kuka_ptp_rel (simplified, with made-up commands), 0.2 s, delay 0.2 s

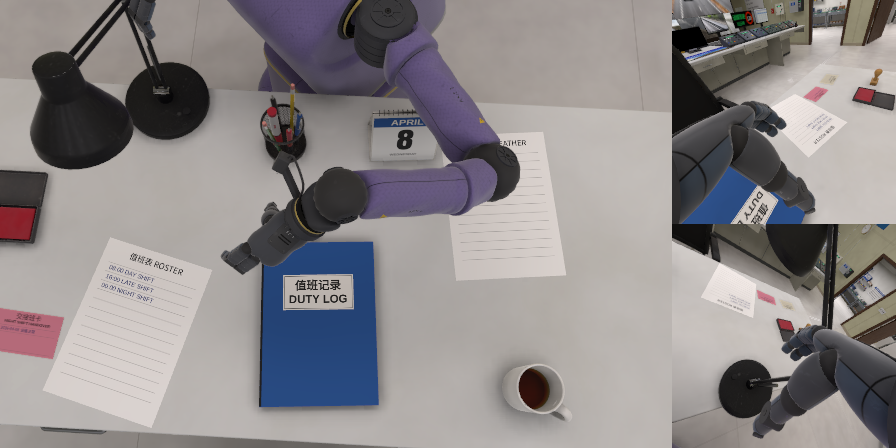R joints 153 11 -81 113 -80 97 -77, 414 16 260, 0 0 -100, 100 0 0, 83, tips 17 -11 104, 26 92 107, 7 92 107. L joints 110 83 -61 109 97 -74 51, 553 386 210, 6 -50 -86, -98 -21 6, 83, tips 17 11 104, 26 -92 107, 7 -92 107. Torso joints 121. Camera 619 648 1090, -19 -20 -96, -74 67 0

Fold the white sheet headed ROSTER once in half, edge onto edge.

L: PTP_REL {A1 3.30, A2 -0.20, A3 -4.62, A4 -0.49, A5 -0.20, A6 1.59, A7 0.61}
